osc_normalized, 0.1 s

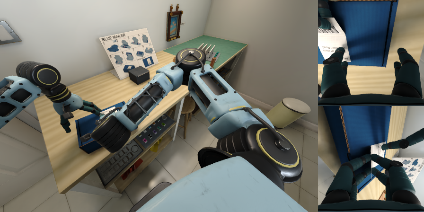R 451 -38 897, 75 -4 -66, 66 -3 75, 0, tips 18 -5 130, 19 6 130, -19 6 130, -19 -5 130. L 532 55 897, 0 -5 -100, 4 100 -5, 112, tips 19 66 131, 19 -66 131, -19 -66 131, -19 66 131. Base. Head -36 47. Camera 119 -47 1276, 55 -40 -73, -59 -81 0

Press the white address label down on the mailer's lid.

[0.004, -0.002, 0.002, 0.000, 0.000, 0.000, 1.00, 0.000, -0.016, 0.006, 0.000, 0.034, 0.018, 0.000, 0.034, 0.018, 0.000, -0.029, 0.013, -0.001, -0.001, -0.028, 0.000, 0.000, 0.000, -1.00, 0.000, 0.000, 0.000, 0.000, 0.000, 0.000, 0.000, 0.000, 0.000, 0.000, 0.000, 0.000, 0.000, 0.000, 0.000, 0.000, 0.000]
